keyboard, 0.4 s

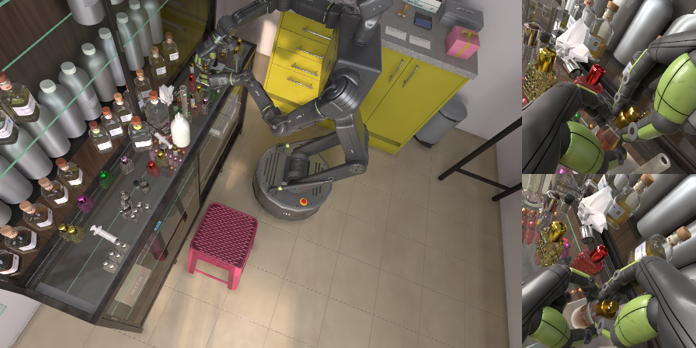R -95 1059 1150, -1 100 0, -93 -1 -38, 16, tips 15 31 124, 24 62 125, 7 62 125, -10 40 60, -21 40 54. L -95 1096 1148, -58 42 69, 76 -1 64, 28, tips 16 -24 124, 24 -66 125, 7 -68 125, -10 -43 56, -22 -42 50. Base. Camera 1142, 14 86 48, 99 -16 0

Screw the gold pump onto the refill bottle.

R> e33 x15 thumb 1 3 -2 index 0 -1 -1 middle -1 -3 -2 ring 0 1 -2 little 0 1 -2 L> x15
